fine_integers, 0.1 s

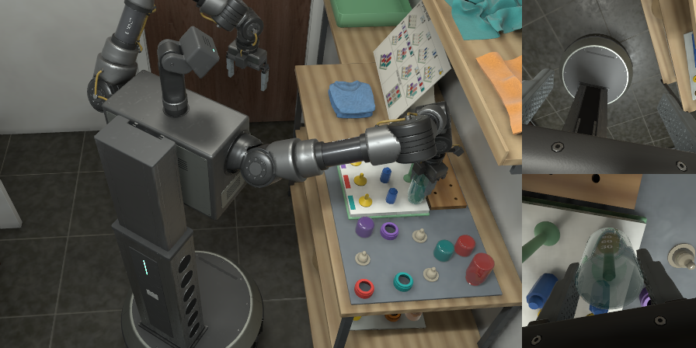R 436 -609 112, 0 0 -100, -52 -85 0, 57. L 387 -9 286, 0 0 -100, 0 -100 0, 110. Base. Camera -781 -737 1458, 56 32 -76, 52 -85 2
43557,-60933,11219,30193,-8555,48,5736,38660,-894,28620,31409,0,-5,11000,0,0,0

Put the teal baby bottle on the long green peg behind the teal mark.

43561,-60938,11181,30207,-8557,49,7636,38667,-918,28607,31411,-1,-9,11000,1,3,-2
